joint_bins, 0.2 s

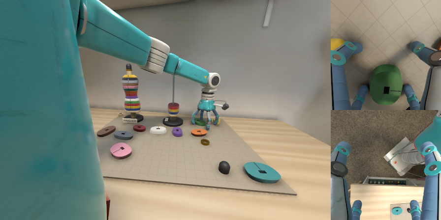R joints 138 63 -99 99 -35 112 148, 312 -222 439, -28 -20 -94, -9 98 -19, 126, tips 0 -73 123, 72 0 123, 0 72 123, -72 0 123. L joints 74 47 -85 46 -81 73 -115, 593 396 18, 0 0 -100, -60 -80 0, 96, tips 0 55 123, 53 0 123, 0 -54 123, -54 0 123. Torso joints 445. Base. Head 56 18. Camera 129 77 262, 54 78 -31, 82 -57 0

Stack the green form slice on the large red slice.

128 128 128 128 128 128 128 255 128 128 128 128 128 128 128 128 128 128 128 128 128 128 128 128 128 128 128 169 128 120 128 120 128 128 128 135 128 135 128 128 128 128 128 128 128 128
